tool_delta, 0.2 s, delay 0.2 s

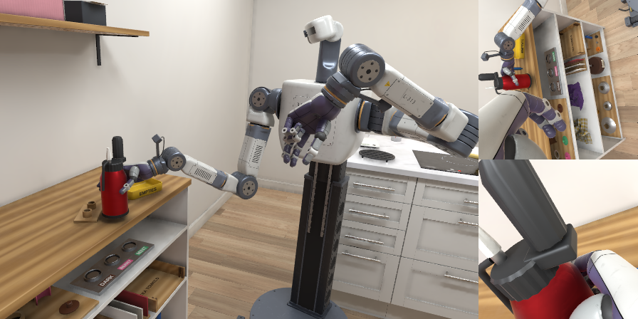R -376 436 1043, -37 41 -84, -91 1 41, 71, tips 15 7 125, 20 92 126, 4 92 125, -13 93 121, -28 92 108. L 138 212 718, -37 81 -45, 38 -31 -87, 46, tips 15 -17 124, 24 -77 125, 6 -78 125, -10 -40 66, -21 -39 59. Base. Camera 546, 2 29 96, 100 -6 0

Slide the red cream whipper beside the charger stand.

R517447533508500496485t502546489i500481501m500483498r500490500 L501500499500500500501t500500500i500500500m500500500r500500500l500500500 B502491459
